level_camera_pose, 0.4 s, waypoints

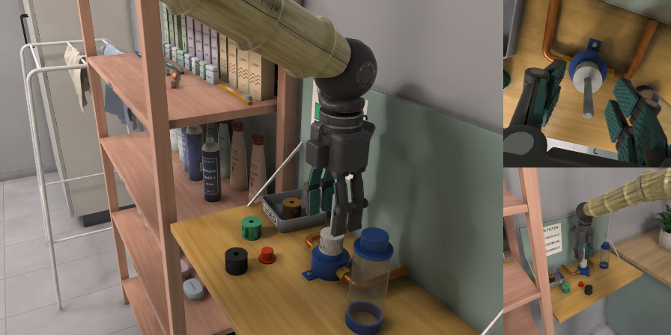R 131 369 626, 1 100 1, 45 0 -89, 58. Camera 482, 0 42 91, 100 0 0
R533592407501600501545500411058

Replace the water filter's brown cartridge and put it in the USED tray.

R522578407501600500545500411058
